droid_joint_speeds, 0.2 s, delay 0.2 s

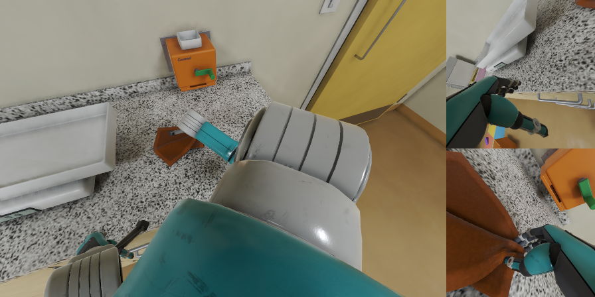R joints 1 23 13 95 -7 -75 53, 297 -352 18, 0 0 -100, 47 -88 0, 24, tips 10 14 82, 14 48 84, 3 49 83, -9 48 81, -19 49 73. L joints 10 11 -49 131 -15 -103 44, 255 18 100, 0 0 -100, -100 0 0, 63, tips 10 8 81, 14 -69 82, 3 -70 83, -8 -70 80, -19 -69 68. Torso joints 499. Camera 55 -65 477, 24 -49 -84, -90 -44 0

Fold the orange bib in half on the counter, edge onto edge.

[0.01, 0.00, 0.00, 0.00, 0.00, -0.01, 0.00, 0.54, 0.000, 0.021, 0.001, -0.001, -0.008, 0.000, 0.000, 0.000, 0.000, -0.001, -0.012, 0.000, -0.001, -0.010, 0.000, 0.00, 0.00, 0.00, 0.00, 0.00, 0.00, 0.00, 0.00, 0.000, 0.000, 0.000, 0.000, 0.000, 0.000, 0.000, 0.000, 0.000, 0.000, 0.000, 0.000, 0.000, 0.000, 0.000, 0.000]
